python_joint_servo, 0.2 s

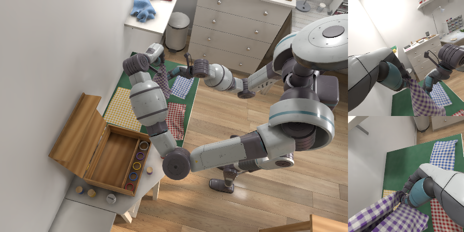R joints 27 13 -20 127 -4 -95 138, 657 -118 191, 74 49 -46, 12 -77 -63, 8, tips 22 45 154, 30 73 154, 6 73 155. L joints 78 28 -47 93 106 -73 -35, 670 -64 394, -14 -39 -91, -1 92 -39, 0, tips 19 -47 154, 30 -60 154, 5 -61 155. Torso joints 521. Base. Camera 440 741 1328, 7 -49 -87, -95 -29 9
right.servo_j([0.463, 0.222, -0.346, 2.219, -0.068, -1.650, 2.405])
right.gripper.move(0.008)
right.move_thumb(0.022, 0.045, 0.154)
right.move_index(0.030, 0.073, 0.154)
right.move_middle(0.006, 0.073, 0.155)
left.servo_j([1.367, 0.481, -0.827, 1.620, 1.849, -1.271, -0.612])
left.gripper.move(0.000)
left.move_thumb(0.019, -0.047, 0.154)
left.move_index(0.030, -0.060, 0.154)
left.move_middle(0.005, -0.061, 0.155)
torso.move(0.521)
base.move(0.000, 0.000, 0.000)

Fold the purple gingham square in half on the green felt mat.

right.gripper.move(0.000)
right.move_thumb(0.022, 0.050, 0.154)
right.move_index(0.030, 0.068, 0.154)
right.move_middle(0.006, 0.067, 0.155)
left.move_thumb(0.022, -0.059, 0.150)
left.move_index(0.029, -0.054, 0.152)
left.move_middle(0.006, -0.058, 0.153)
